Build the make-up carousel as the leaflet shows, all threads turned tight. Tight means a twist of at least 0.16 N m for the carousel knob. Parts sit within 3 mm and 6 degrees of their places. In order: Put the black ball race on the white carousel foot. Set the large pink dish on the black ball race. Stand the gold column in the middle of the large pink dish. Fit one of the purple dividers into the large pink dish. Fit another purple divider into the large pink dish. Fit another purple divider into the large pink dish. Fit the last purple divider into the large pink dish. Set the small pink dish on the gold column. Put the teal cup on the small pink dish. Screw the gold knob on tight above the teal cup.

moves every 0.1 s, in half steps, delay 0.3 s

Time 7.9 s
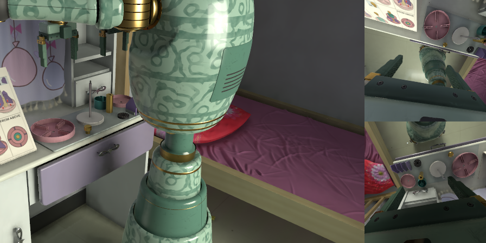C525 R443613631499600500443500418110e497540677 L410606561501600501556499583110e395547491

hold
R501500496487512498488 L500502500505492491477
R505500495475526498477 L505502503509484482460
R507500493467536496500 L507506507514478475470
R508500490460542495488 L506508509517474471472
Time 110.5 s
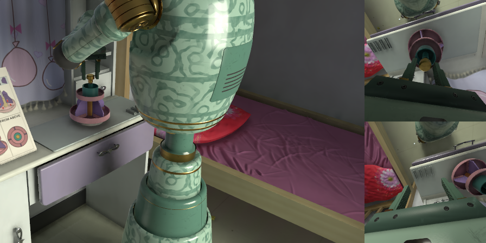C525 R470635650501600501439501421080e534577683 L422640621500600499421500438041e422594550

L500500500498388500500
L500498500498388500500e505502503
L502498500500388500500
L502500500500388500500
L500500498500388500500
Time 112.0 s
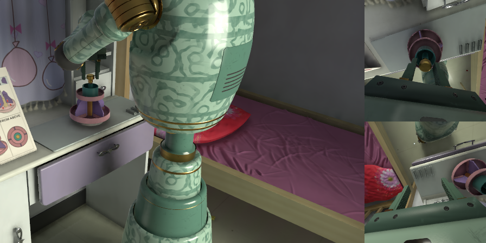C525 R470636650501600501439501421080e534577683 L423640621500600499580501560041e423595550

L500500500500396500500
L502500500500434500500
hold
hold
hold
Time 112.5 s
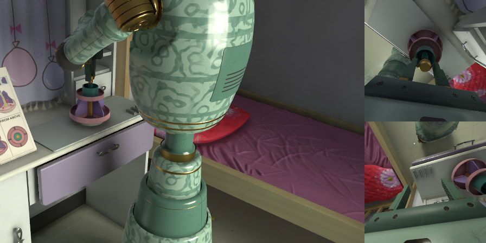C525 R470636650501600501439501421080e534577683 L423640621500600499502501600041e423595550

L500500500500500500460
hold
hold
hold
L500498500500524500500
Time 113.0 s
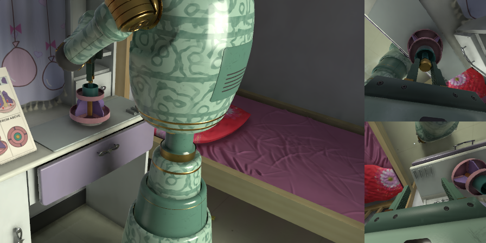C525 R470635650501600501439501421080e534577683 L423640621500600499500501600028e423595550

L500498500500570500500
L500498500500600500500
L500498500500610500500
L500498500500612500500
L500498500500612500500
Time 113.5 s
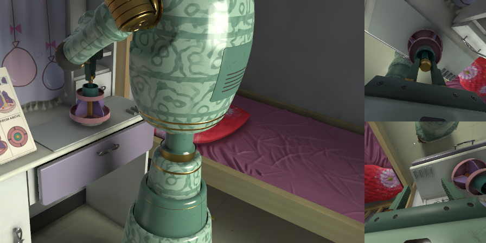C525 R470636650501600501439501421080e534577683 L423640621500600499542501591028e423595550

L500500500500612500500e504504499
L500500500502612500500
L500500500502612500500
L500498500500612500500
L500498500500612500500
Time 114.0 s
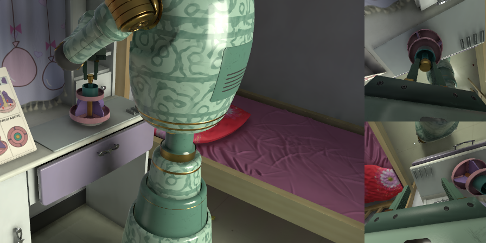C525 R470636650501600501439501421080e534577683 L423640621500600499600500509028e423595550

L500500500502612500500
L500500500502612500500
L500500500502612500500e504502499
L500500500502612500500
L500500500502612500500
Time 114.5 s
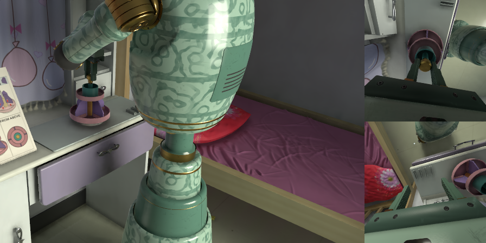C525 R470635650501600501439501421080e534577683 L423640621500600499558499419028e422594550

L498498500502612500500
L498498500502612500500
L500500500502612500500
L500500500502612502500e502506500
L500500500502614500500
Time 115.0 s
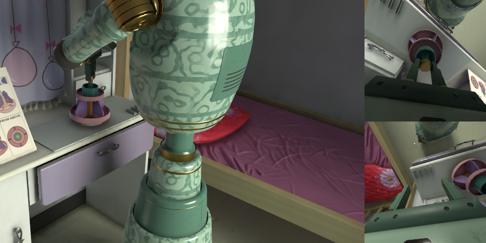C525 R470636650501600501439501421080e534577683 L423640621500600499460499409028e422594550

L500498500502612500500
L500500500502612500500
L500500502502612500500
L500500500502588498500
L500498500502542498500
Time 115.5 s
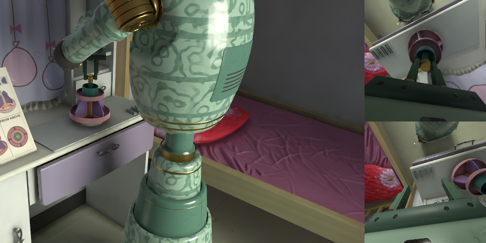C525 R470635650501600501439501421080e534577683 L423640621500600499401499489028e422594550

L500498500502512498513
hold
hold
L502500500500498500500
L502500500500474500500
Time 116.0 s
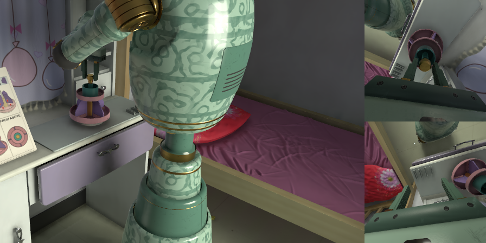C525 R470636650501600501439501421080e534577683 L422640621500600499404500529041e421594549

L500500500500430500500e506506501
L500500500500400500500
L502500500498390500500
L500498500498388500500
L500498500500388500500
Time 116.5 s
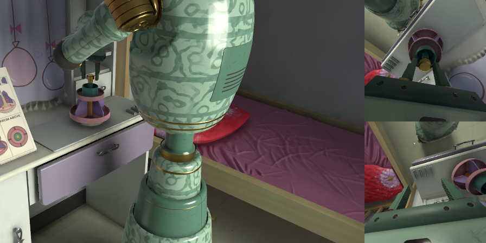C525 R470636650501600501439501421080e534577683 L423640621500600500401500485041e422594549

L500500498500388500500e504504497
L500500498500388500500
L502498500500388500500
L502498500500388500500
L500500500498388500500
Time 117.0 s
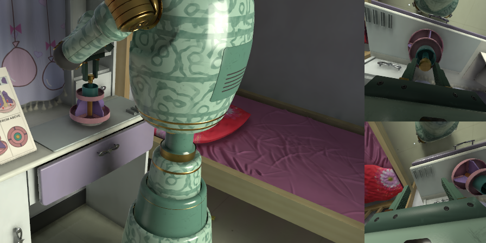C525 R470635650501600501439501421080e534577683 L422640621500600500463500407041e422594549

L500500498498388500500e505504503
L500498500500388500500
L502498500500388500500
L500500500500388498500
L500500498500390498500
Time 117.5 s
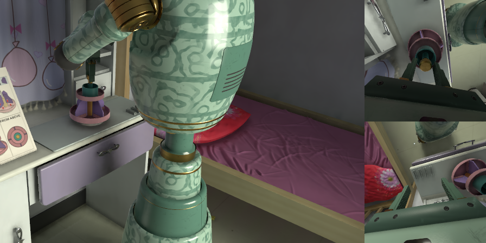C525 R470636650501600501439501421080e534577683 L423640621499600499561500421041e422595550

L500500498500388500500e504504499
L502498500500388500500
L502498500500388500500
L500500500500388500500
L500500500500388498500e504504501
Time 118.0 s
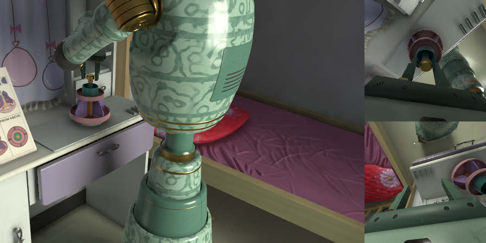C525 R470636650501600501439501421080e534577683 L423640621500600499599500513041e423595550

L500500500500388498500
L502500498498388500500
L500498498498388500500
L500498500500414500500
L500500500500458500500
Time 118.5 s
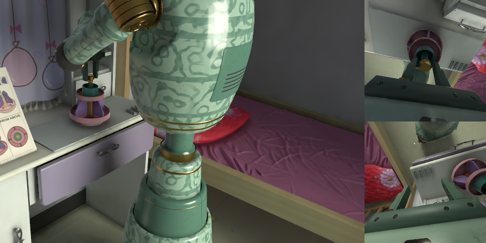C525 R470636650501600501439501421080e534577683 L423641621500600499539501592041e423595550

hold
hold
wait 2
L500498498500500500460
hold
hold
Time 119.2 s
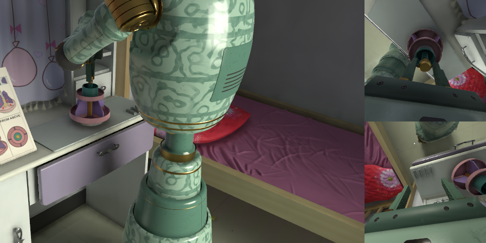C525 R470636650501600501439501421080e534577683 L423640621500600499500501600041e423595550

hold
L502500500500524500500
L502500500502568500500e504504499
L500500500502600500500
L500500500500610500500
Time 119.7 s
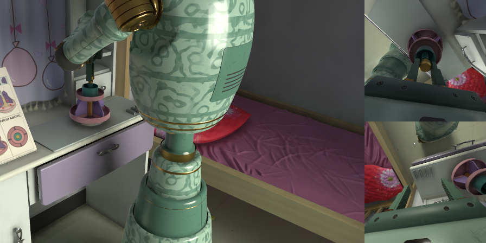C525 R470636650501600501439501421080e534577683 L422640621500600499502501600028e423595550

L500500500502612500500
L500500500502614500500
L500500500502614500500e502504498
L500500500502612500500
L500500500502610500500
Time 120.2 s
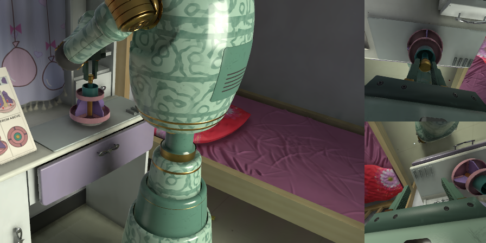C525 R470636650501600501439501421080e534577683 L423640621500600499582501558028e422594550

L500500498502612500500
L500500498502612500500
L500500500500612500500
L500500500500612500500e502502502
L500500498502612500500
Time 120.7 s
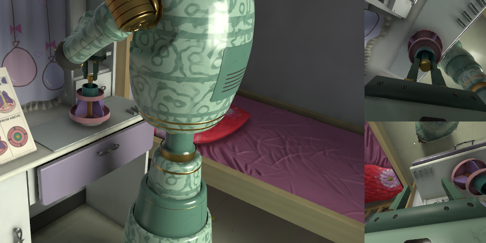C525 R470636650501600501439501421080e534577683 L423640621500600499591500459028e422595550

L500500500502612500500
L498500500500612500500
L498500500502612500500
L498500500502612500500
L500500500502612502500e504504499
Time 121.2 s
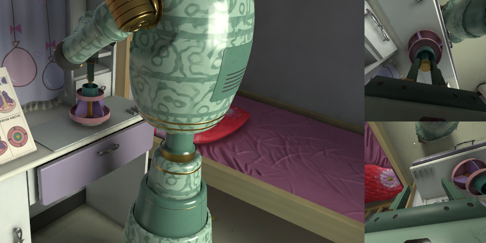C525 R470635650501600501439501421080e534577683 L423640621500600499510499401028e422594550

L500500500502612502500
L500500500502612500500
L498500502502612500500
L500500502502614500500
L500500502502612500500
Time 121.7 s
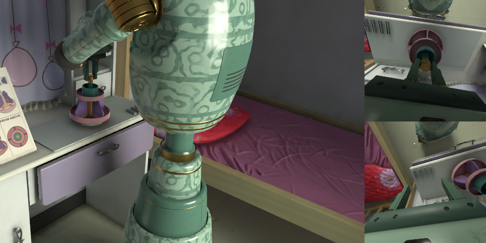C525 R470635650501600501439501421080e534577683 L423641620500600499420499441028e422594550

L500500502502588500500
L500500502502542500500
L500500502502512500513
hold
hold
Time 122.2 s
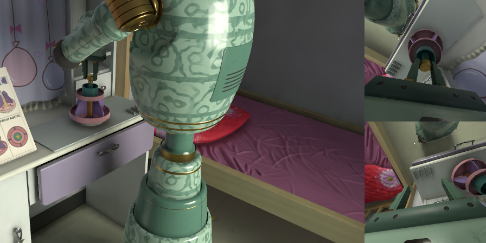C525 R470635650501600501439501421080e534577683 L423641620500600499404500527028e421594550

L502498500
L502498498500474500500e504506499
L502498498500430498500
L500500500500398498500
L500500500500390500500
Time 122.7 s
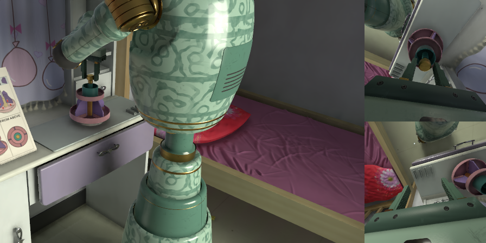C525 R470636650501600501439501421080e534577683 L422640621500600499404500527041e422594550

L500500500498388500500e504502501
L500498500500388500500
L502498500500388500500
L502500498498388500500
L500500500498388500500e504502501
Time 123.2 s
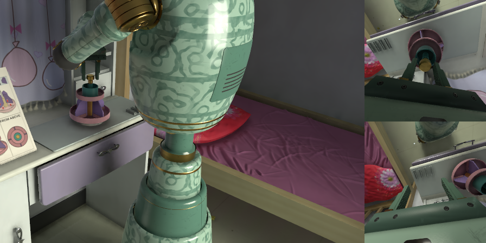C525 R470635650501600501439501421080e534577683 L422641621500600499422500438041e422594549

L500498500500388500500
L500498500500388500500
L500500498500388500500
L500500500500388500500
L500500500498388498500e507504503
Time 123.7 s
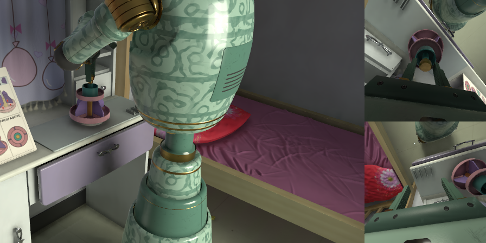C525 R470636650501600501439501421080e534577683 L423640621500600500514500401041e422595549

L502498500498388498500
L502498500500388500500
L500498498500388500500
L500500498500390500500
L500500500500388500500e506504501
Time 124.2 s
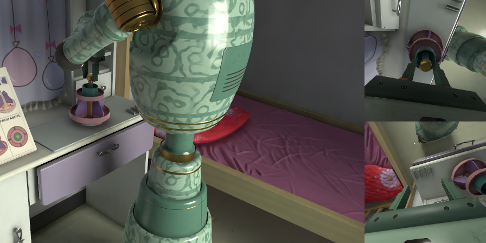C525 R470636650501600501439501421080e534577683 L423641621500600499593500462041e423595550

L502500500500388500500
L502500500500388498500
L500498498500388498500
L500498498500388500500
L500500500498388500500e504504501
